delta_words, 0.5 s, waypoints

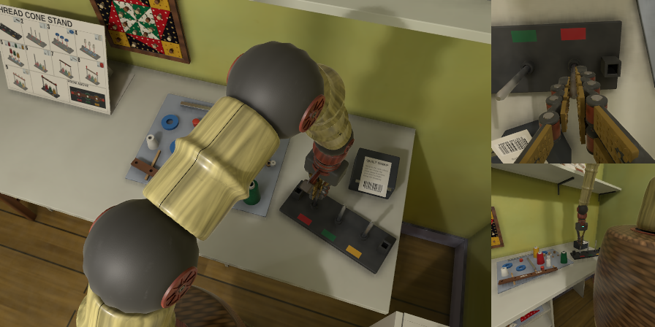R 154 990 459, 1 100 0, -80 0 60, 6. Base. Camera 1931, -4 87 49, 100 4 0

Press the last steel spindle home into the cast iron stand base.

R left 1 down 16 near 1 tipaway 0 close 6 B500500500
